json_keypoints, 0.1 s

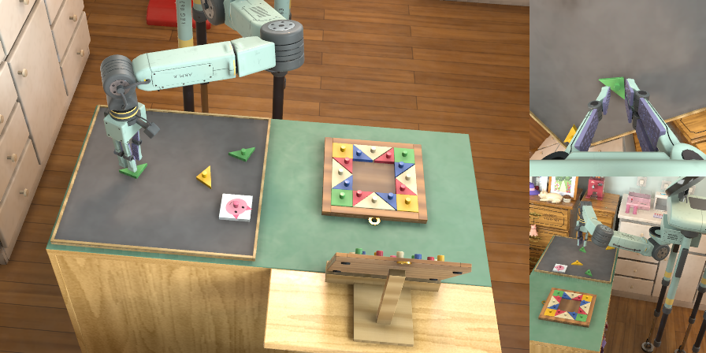R 679 -167 804, 0 0 -100, 91 -42 0, 24. Base. Camera 1782 208 2022, -66 -4 -75, -9 100 3
{"arm": {"points": [679.6, -167.0, 924.3, 659.2, -157.4, 804.4, 699.2, -175.8, 804.2]}, "base": [0.0, 0.0, 0.000]}

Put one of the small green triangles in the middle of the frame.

{"arm": {"points": [679.2, -166.3, 918.0, 659.1, -157.3, 798.0, 699.1, -175.6, 798.0]}, "base": [-0.1, 0.2, 0.000]}
